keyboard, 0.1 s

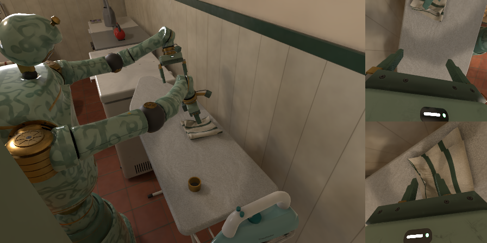R 42 640 880, 27 95 17, 15 14 -98, 44. L -63 525 1072, 16 91 -39, -93 1 -38, 110. Camera 1561, -3 60 80, 100 5 0

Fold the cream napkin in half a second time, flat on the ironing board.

R> r7 w2 z19
